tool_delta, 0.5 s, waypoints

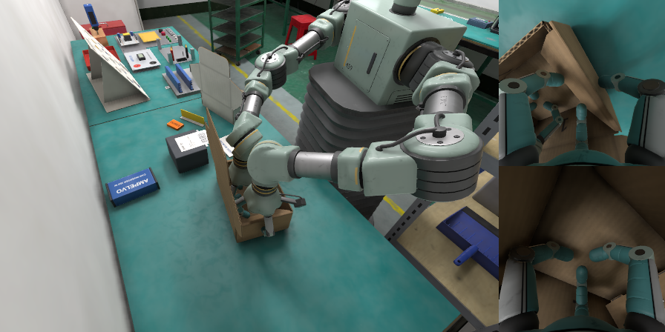R -2 657 498, -1 100 0, 40 0 -92, 26, tips 0 -22 128, 18 10 128, -17 10 129. L 46 605 375, -1 100 4, 30 4 -95, 56, tips 0 35 136, 33 -17 137, -30 -18 136. Base. Camera 655, 2 72 69, 100 -3 0

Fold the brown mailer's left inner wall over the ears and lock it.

R501500509500501500509t500497504i505503504m496502503 L499505542495500500498t500500500i498501500m500500500 B500500500
